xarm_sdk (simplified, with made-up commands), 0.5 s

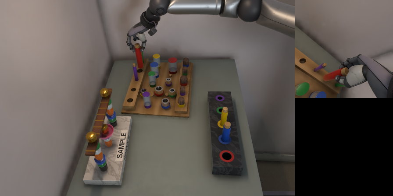R 627 -418 154, 0 -1 -100, 96 -29 0, 18, tips 13 25 104, 20 55 105, 6 55 105, -8 34 50. Base. Camera 498 424 687, 10 -72 -68, -99 -5 -10
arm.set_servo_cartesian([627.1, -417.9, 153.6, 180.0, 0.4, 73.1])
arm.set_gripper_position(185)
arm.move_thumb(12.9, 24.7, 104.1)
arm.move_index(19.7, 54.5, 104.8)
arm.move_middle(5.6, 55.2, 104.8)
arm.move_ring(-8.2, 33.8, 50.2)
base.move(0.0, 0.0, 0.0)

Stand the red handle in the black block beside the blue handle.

arm.set_servo_cartesian([558.6, -313.8, 218.2, 180.3, 0.3, 74.0])
arm.set_gripper_position(32)
arm.move_thumb(13.8, 34.8, 101.2)
arm.move_index(18.9, 49.3, 103.2)
arm.move_middle(5.4, 50.0, 103.0)
arm.move_ring(-8.2, 34.3, 47.9)
